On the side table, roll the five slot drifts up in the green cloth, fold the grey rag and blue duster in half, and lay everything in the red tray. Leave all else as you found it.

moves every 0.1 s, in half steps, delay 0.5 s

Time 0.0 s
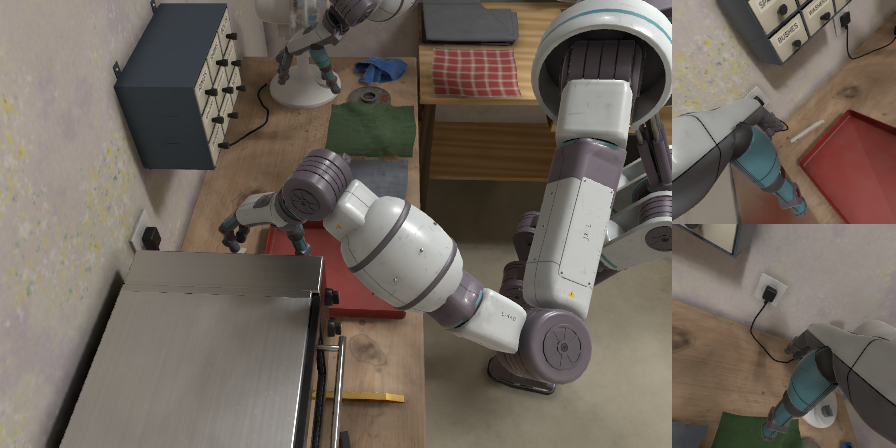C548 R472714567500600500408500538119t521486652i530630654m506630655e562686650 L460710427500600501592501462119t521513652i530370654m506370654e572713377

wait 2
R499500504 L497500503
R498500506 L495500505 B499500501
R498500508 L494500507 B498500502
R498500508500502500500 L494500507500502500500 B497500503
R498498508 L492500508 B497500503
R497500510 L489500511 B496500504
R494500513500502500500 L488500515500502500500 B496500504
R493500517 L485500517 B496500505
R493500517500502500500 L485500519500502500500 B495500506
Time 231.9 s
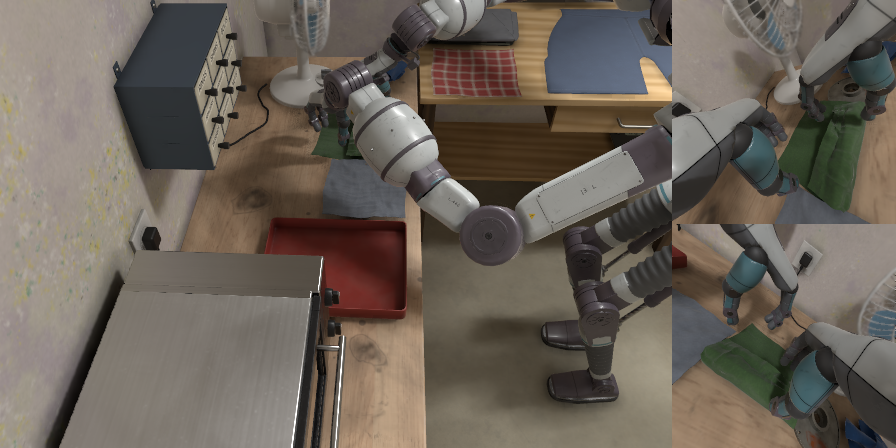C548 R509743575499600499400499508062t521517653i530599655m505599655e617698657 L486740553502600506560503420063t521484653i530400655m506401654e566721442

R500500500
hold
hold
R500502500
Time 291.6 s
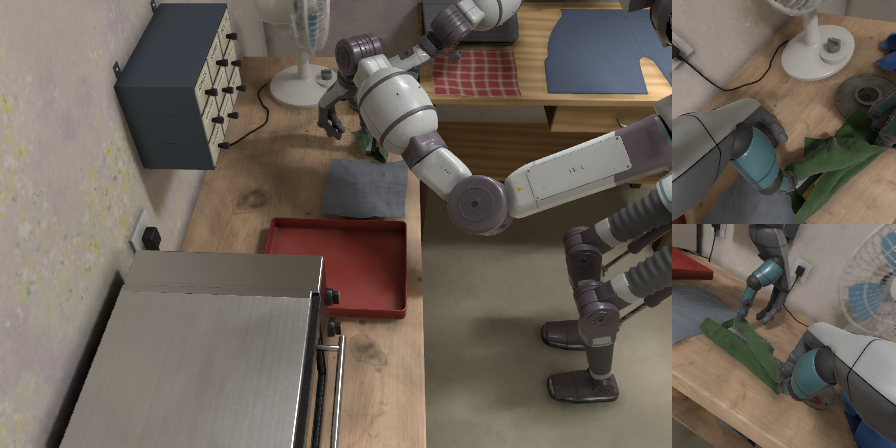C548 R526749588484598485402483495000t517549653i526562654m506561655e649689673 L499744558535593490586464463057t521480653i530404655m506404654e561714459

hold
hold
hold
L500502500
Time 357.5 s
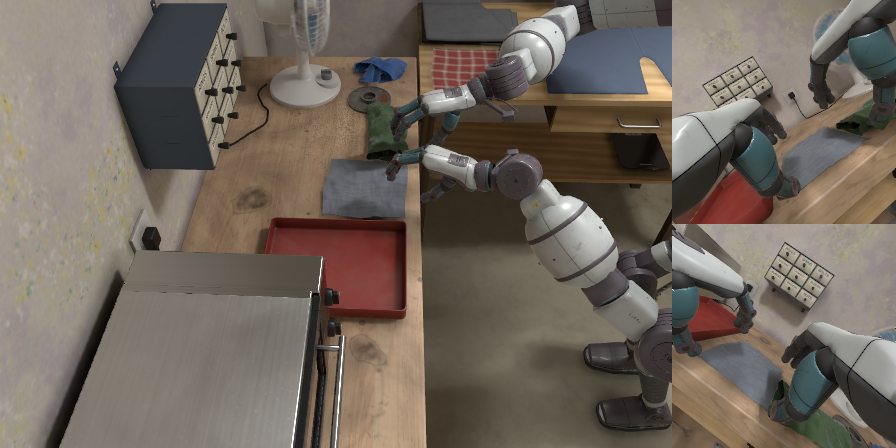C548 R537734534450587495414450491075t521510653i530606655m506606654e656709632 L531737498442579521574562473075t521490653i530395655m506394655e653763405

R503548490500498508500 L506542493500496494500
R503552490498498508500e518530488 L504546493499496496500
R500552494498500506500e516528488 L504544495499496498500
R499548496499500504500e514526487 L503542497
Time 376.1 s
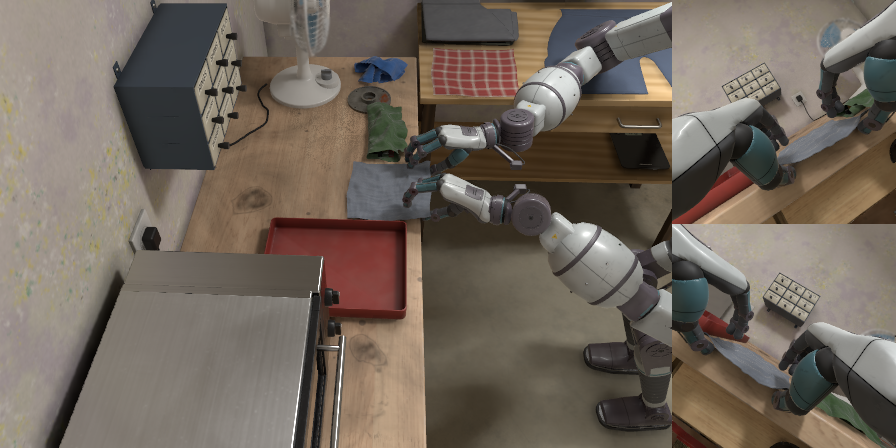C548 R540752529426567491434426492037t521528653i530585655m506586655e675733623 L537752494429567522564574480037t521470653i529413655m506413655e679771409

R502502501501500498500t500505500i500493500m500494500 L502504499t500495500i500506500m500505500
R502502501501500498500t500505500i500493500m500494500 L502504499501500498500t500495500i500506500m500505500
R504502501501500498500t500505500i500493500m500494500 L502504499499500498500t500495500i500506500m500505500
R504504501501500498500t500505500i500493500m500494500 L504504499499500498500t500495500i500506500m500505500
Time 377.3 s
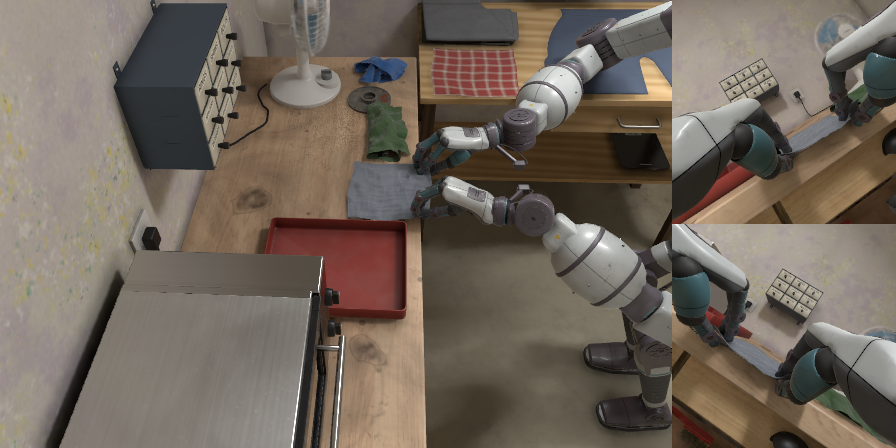C548 R542754529429570491431428492000t522545654i530563655m506565656e676732624 L539754493432570522567572480000t522453654i529434655m506432655e680771407

Rt502523491i498482493m501489495 Lt501479492i499516494m500505497
R500504500 Lt502474491i499519493m500507497
hold
Lt502475491
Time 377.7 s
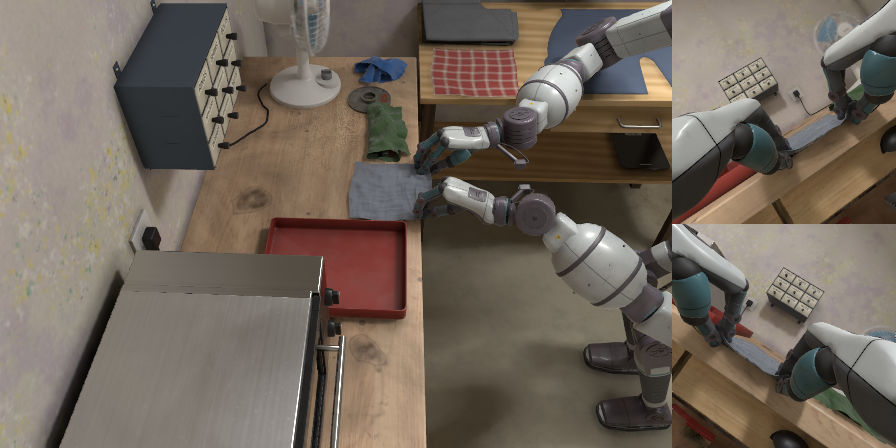C548 R542754529430571492430429491000t521547654i530564655m505565656e675731624 L539754493432571521568571480000t522452655i530435656m506436655e679771407

Lt502480493i495513495m501503498
Lt501484495i495509496m500502499
Lt501489497i496507498m500501500
Lt502491498i499507498m500501500
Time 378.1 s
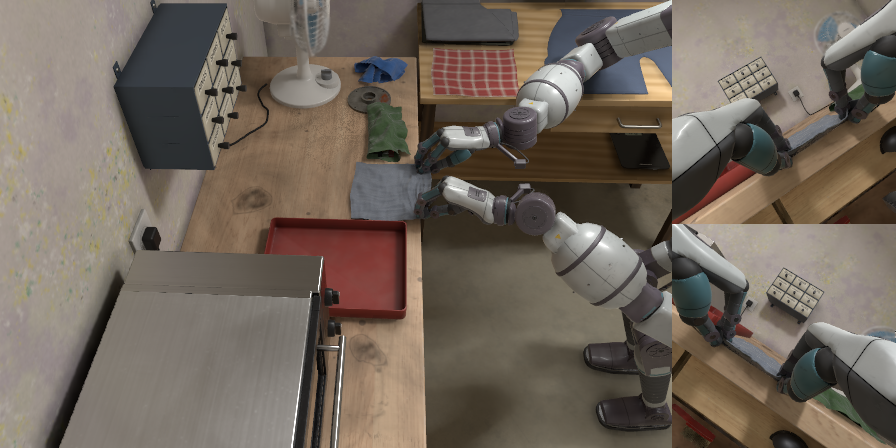C548 R543754529430571492430429491000t519548653i527563655m506562655e675731625 L540754494433571521568571480000t522450654i534438655m506438653e679770407

hold
hold
hold
R500500500499500498500 L498496499499500498500
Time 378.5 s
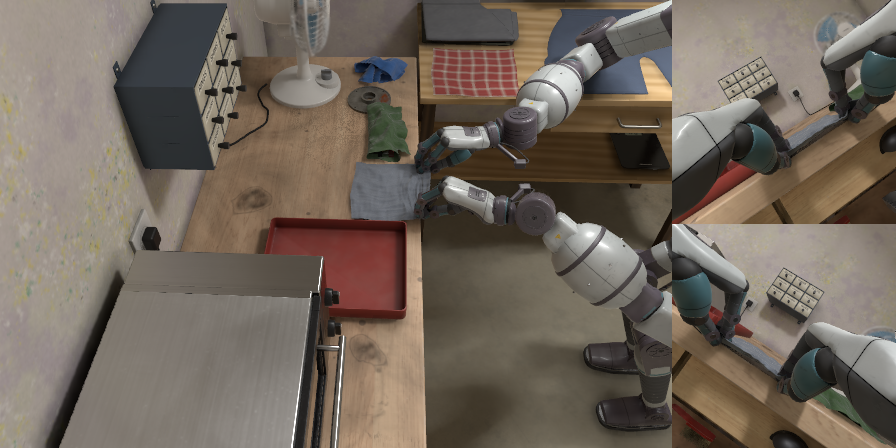C548 R543754529430571492430429491000t519548653i526563655m505562655e675731625 L540754494433571521568571480000t519450654i531437655m505437654e679770407

R501494498499500496500 L500488500t502491497
R501486496500500494500 L501480498499502498500
R503476497500500494500e482478512 L503476497497502495500t503490497e475490477
R505468495500498494500 L505468497497502495500t503488496i498508497e469488477
R507460496502498494500 L507462498498502493500t503487496i498509497m500502499e468490481
R507454498503498490500 L507454498496502491500t503486496m500503499e457486482
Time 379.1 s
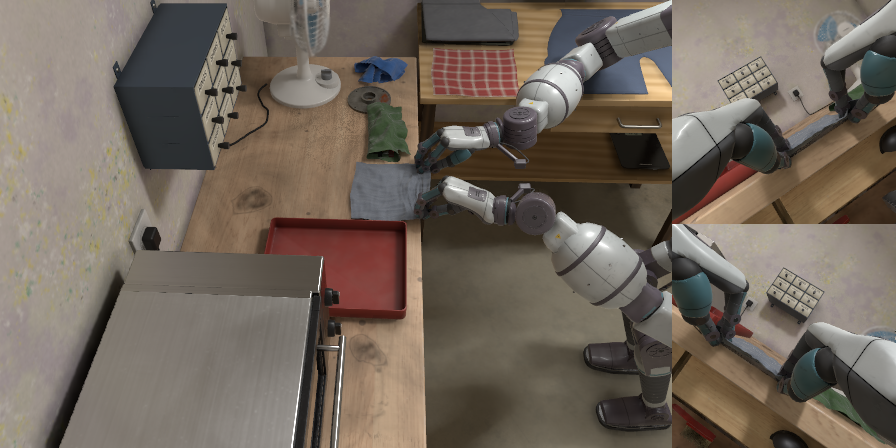C548 R543754529430571491429430491000t519548653i526563655m506562655e675731625 L539754493433571521568570479000t520450654i531436655m506437654e678770406

R507448498502498486500 L509448498495502486500t503485495i499510496e446482483
R507446498502498484500 L509446498496502484500t504485495i499511496m501503498e442480486
R509448498503498482500 L511448499494502484500t504484495i499512496m501504498e440482492
R509446498502496484500 L511446497494504484500t504483495i500513495
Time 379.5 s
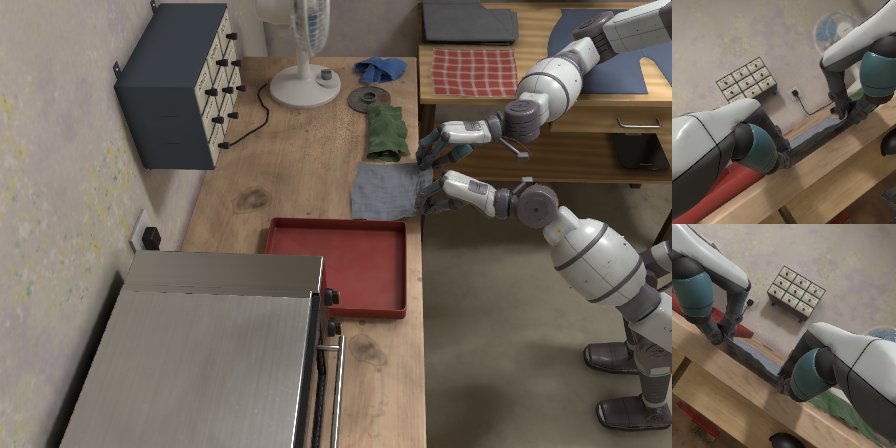C548 R544748528433574491427433491000t519548653i526563655m506562655e671726628 L540748493436574521570568477000t519451654i530437655m506437654e672768402

R508446500502496484500 L509444498494504484500t504482494i500513495
R506446500502498484500 L509444498495502486500t504481494i499513495m500505498
R506446500502498486500 L509446498495502486500t504480493i498513495m500505497
R506446500501498488500e471462507 L507448498495500488500t504479492i498514494
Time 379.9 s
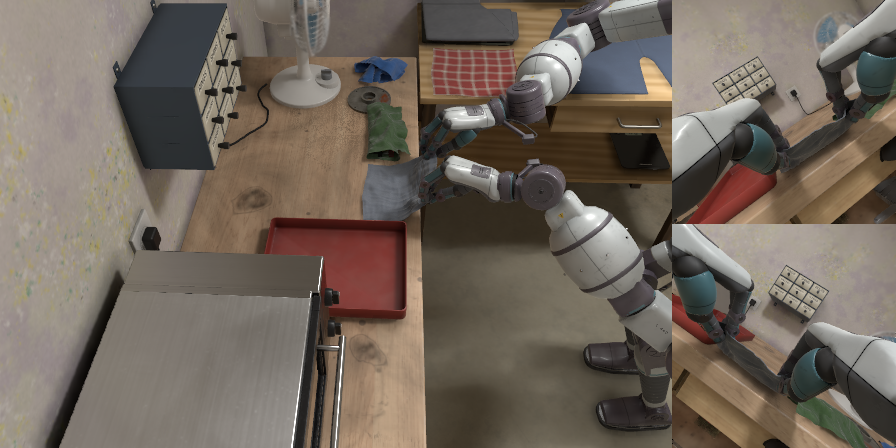C548 R546738528441580491421440488000t519548653i526563655m506562655e665717631 L543738493443580519576560475000t519450654i529436655m506436654e661765400

R504446499503500490500e469462506 L504446499497500489500t505478492i499515494m501506497
R504452499503500490500 L504450501496500491500t505477492
R502458501500500492500 L502456499496500493500t505476491i499516494
R502464501500500492500 L502464499498500493500t505475491
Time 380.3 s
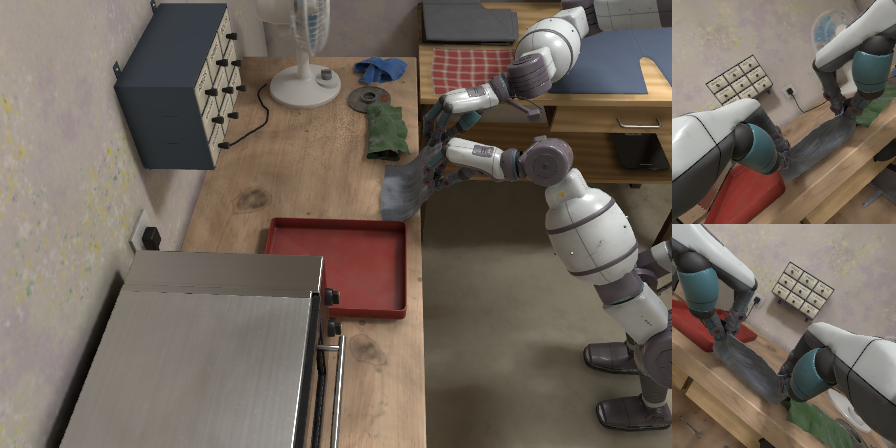C548 R548727527451586491415450486000t519548653i526563655m506562655e659709634 L545726492452586517581551471000t519451654i530437655m506437655e648760401

R502472501502500494500 L502472501498500493500
R500478500501500496500 L502478501
R500486500 L500484500499500498500
R500490500501500498500
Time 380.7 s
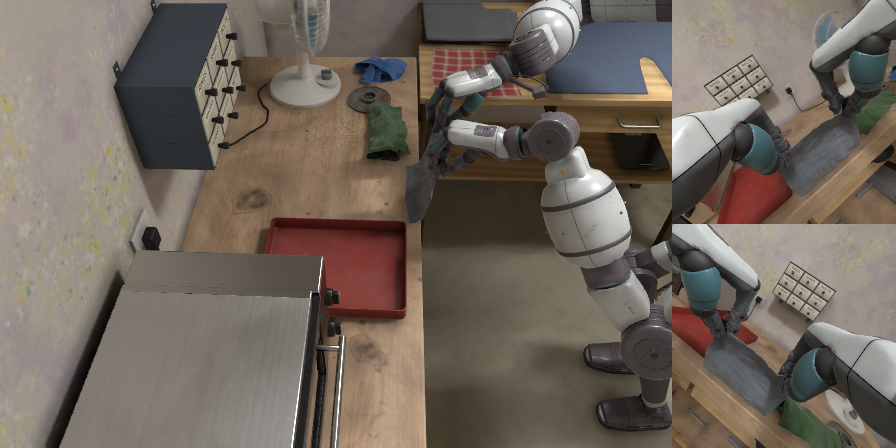C548 R550717527457590492411456485000t519548653i526563655m506562655e653702635 L546716492458590515584544469000t519451654i531438655m506437654e637756405

hold
L501500498
hold
hold
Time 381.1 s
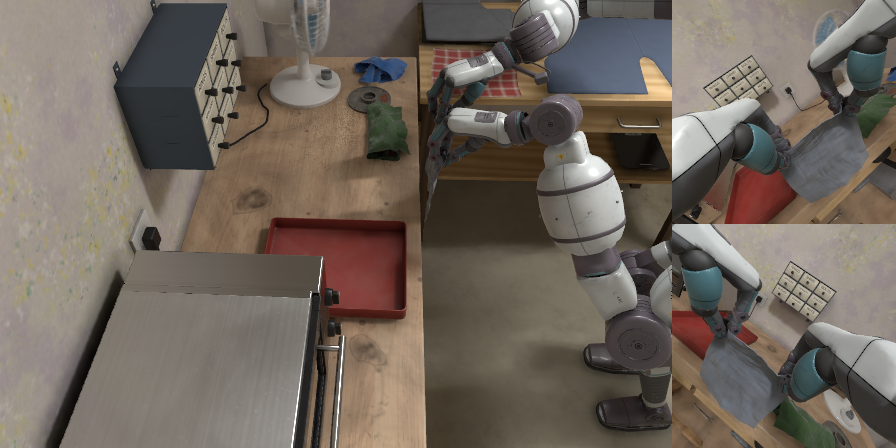C548 R550711527460591492410460485000t519548653i526563655m506562655e651700634 L547711492461591514586541469000t519450654i532438655m506437654e632754408

hold
hold
hold
hold
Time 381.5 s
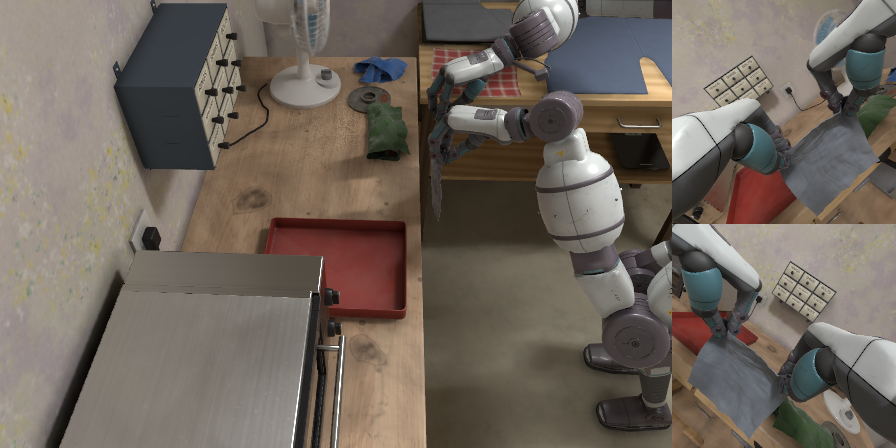C548 R550710527461592492410460485000t519548653i526563655m506562655e650699634 L547710492462591514586541469000t519450654i532438655m506437654e632754408

L500500500
hold
hold
hold
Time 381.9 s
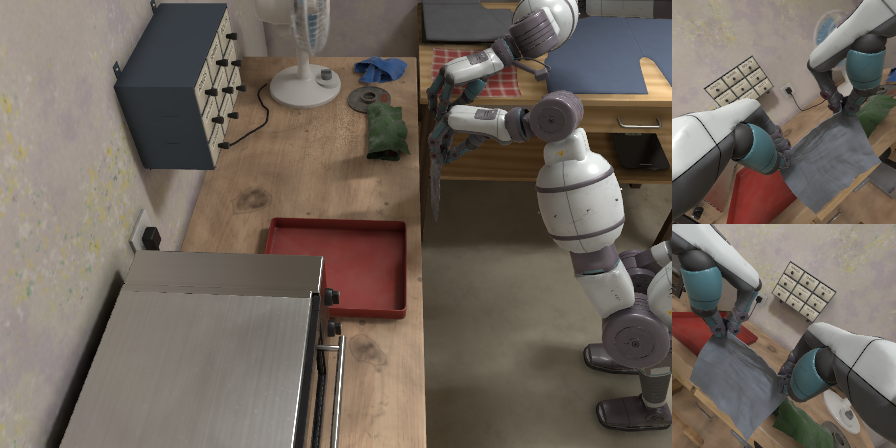C548 R550710527461592492410460485000t519548653i526563655m506562655e650700634 L547710492462591514586541469000t519450654i532438655m506437654e632754408

hold
hold
hold
hold
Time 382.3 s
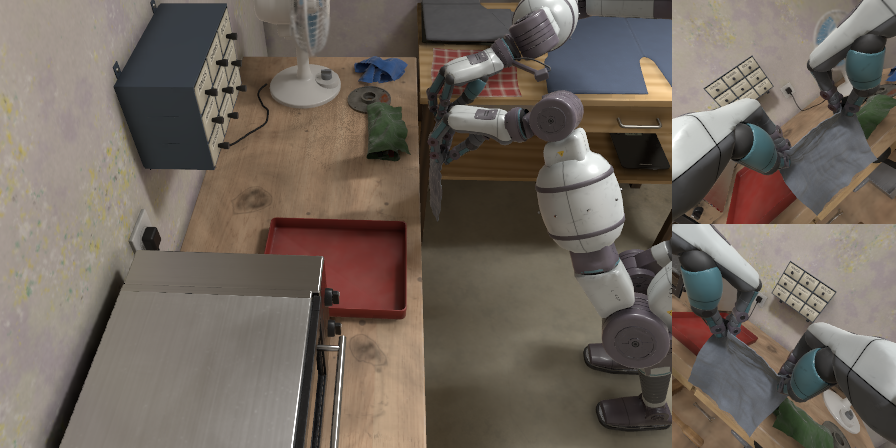C548 R550710527461592492410460485000t519548653i526563655m506562655e650699634 L547710492462591514586541469000t519450654i532438655m506437654e632754408

hold
hold
hold
hold
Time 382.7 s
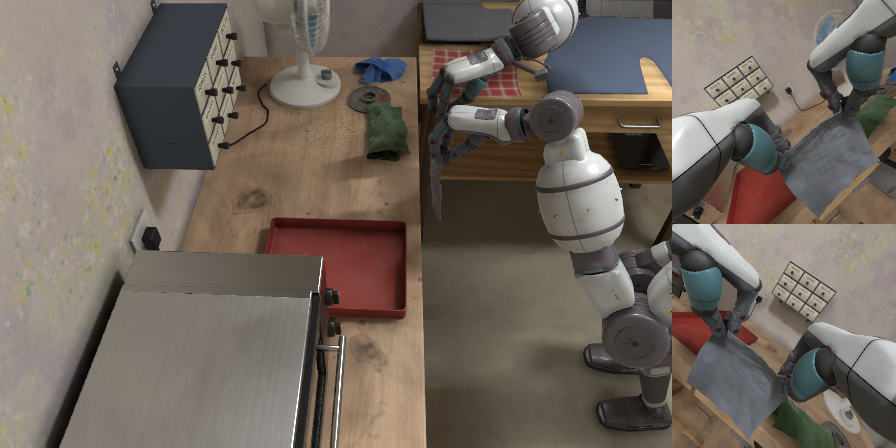C548 R550710527461592492410460485000t519548653i526563655m506562655e650699634 L547710492462591514586541469000t519450654i532438655m506437654e632754408

hold
hold
hold
hold
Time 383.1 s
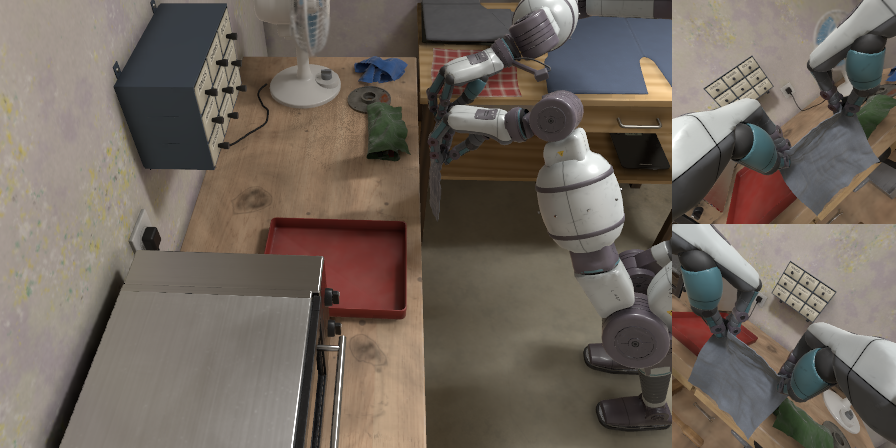C548 R550710527461592492410460485000t519548653i526563655m506562655e650699634 L547710492462591514586541469000t519450654i532438655m506437654e632754408

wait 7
R499506502 L500506500
R498512501 L498510499
R498518501 L498518499
R496522501 L496522499
R496528501501500502500 L494528500
R494532500 L492530500502500501500
R487532501e501508496 L487532501
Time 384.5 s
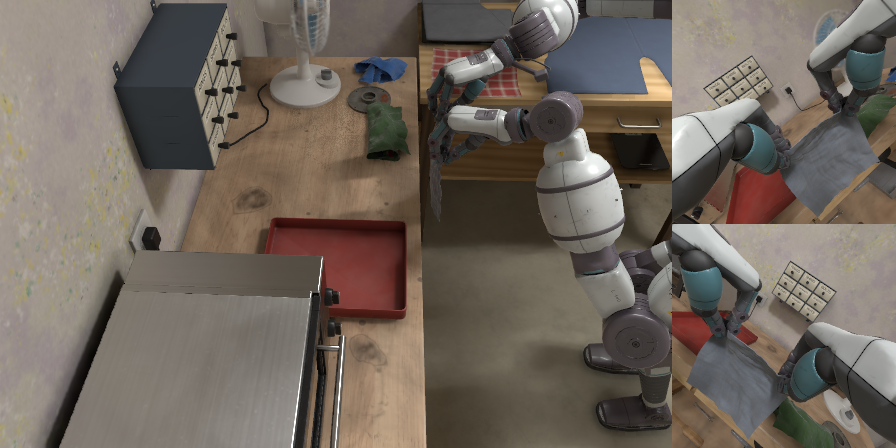C548 R550712527461592492410460485000t519548653i526563655m506562655e651700634 L547711492462591513586540469000t519450654i532438655m506437654e633754408

R481528501 L484530500
R472520503 L475522501
R468514504501500498500 L468516502501500498500
R466508503 L465510501499500498500
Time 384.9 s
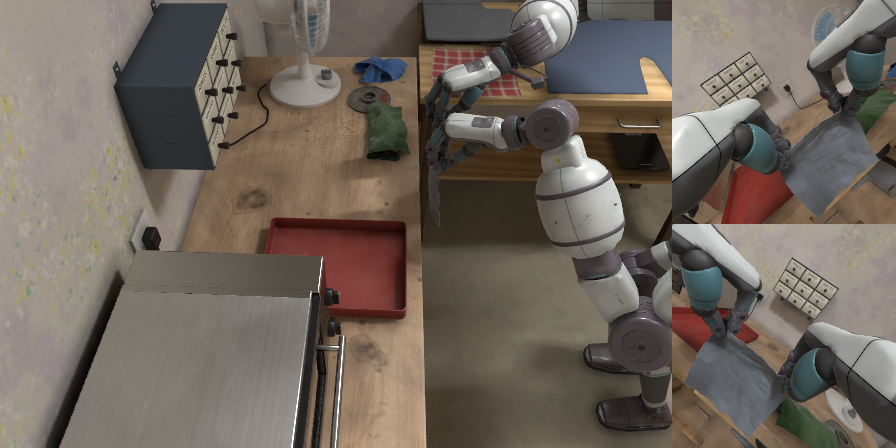C548 R549717527460591493410459484000t519548653i526563655m506562655e652703634 L546716492462591514586541469000t519450654i532438655m506437654e636756406

R464506503501500496500 L463506500499500498500
R464508503 L464506503499500496500e477486502
R465508505501500496500 L464506503
R466510503501500496500 L464508503499500498500
